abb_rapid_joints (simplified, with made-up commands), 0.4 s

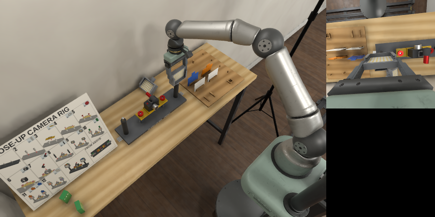R joints 11 48 33 67 -22 80 -160, 645 72 201, -15 0 -99, 0 100 0, 90. Torso joints 577. Base. Camera 85 679 1060, 42 -39 -82, -67 -74 1
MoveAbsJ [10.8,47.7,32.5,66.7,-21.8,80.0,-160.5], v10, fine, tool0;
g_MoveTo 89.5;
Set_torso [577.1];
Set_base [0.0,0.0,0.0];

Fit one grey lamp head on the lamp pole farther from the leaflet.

MoveAbsJ [10.8,47.7,32.5,66.8,-21.8,79.9,-160.5], v10, fine, tool0;
g_MoveTo 104.5;
Set_base [0.0,-0.1,0.0];
